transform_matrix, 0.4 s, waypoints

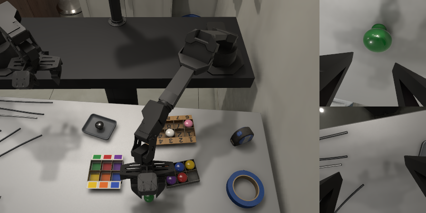R 313 -172 168, -3 2 -100, -1 100 2, 66. L 653 169 54, 50 2 -86, -6 100 0, 42. Camera 865 195 805, -58 1 -82, 1 100 0
right matrix: -1.000 -0.005 -0.025 0.313 -0.006 1.000 0.017 -0.172 0.025 0.017 -1.000 0.168; gripper: 0.066
left matrix: -0.862 -0.056 0.503 0.653 -0.050 0.998 0.025 0.169 -0.504 -0.004 -0.864 0.054; gripper: 0.042

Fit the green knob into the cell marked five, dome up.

left matrix: -0.866 -0.055 0.497 0.648 -0.046 0.998 0.030 0.167 -0.498 0.003 -0.867 0.032
